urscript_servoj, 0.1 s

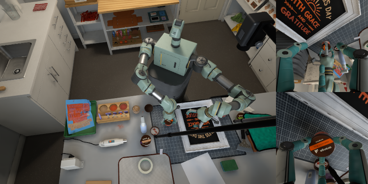R joints 100 -15 -114 77 -95 75 -149, 432 179 53, 1 6 -100, 82 57 4, 64, tips 0 -40 146, 35 21 146, -35 20 146. L joints 80 73 -58 110 -109 121 30, 399 342 218, 0 -37 -93, 87 47 -19, 88, tips 0 52 147, 45 -26 146, -45 -26 146. Torso joints 265. Base. Camera 945 308 1280, -43 -33 -84, -52 85 -7
servoj([1.7502, -0.2597, -1.9812, 1.3503, -1.6567, 1.3052, -2.5925]) # right
rq_move(139) # right
set_thumb([0.000, -0.040, 0.146]) # right
set_index([0.035, 0.021, 0.146]) # right
set_middle([-0.035, 0.020, 0.146]) # right
servoj([1.3929, 1.2710, -1.0059, 1.9196, -1.9110, 2.1193, 0.5269]) # left
rq_move(97) # left
set_thumb([0.000, 0.052, 0.147]) # left
set_index([0.045, -0.026, 0.146]) # left
set_middle([-0.045, -0.026, 0.146]) # left
set_torso([0.265])
set_base([0.000, 0.000, 0.0000])

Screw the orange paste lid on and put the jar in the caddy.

servoj([1.7331, -0.3211, -1.9966, 1.1835, -1.5662, 1.4390, -2.7866]) # right
rq_move(166) # right
set_thumb([0.000, -0.008, 0.133]) # right
set_index([-0.005, -0.004, 0.123]) # right
set_middle([0.005, -0.002, 0.125]) # right
servoj([1.3921, 1.2740, -1.0050, 1.9208, -1.9095, 2.1180, 0.5257]) # left
rq_move(96) # left
set_thumb([0.000, 0.053, 0.147]) # left
set_middle([-0.045, -0.026, 0.147]) # left
set_base([0.000, 0.000, 0.0004])
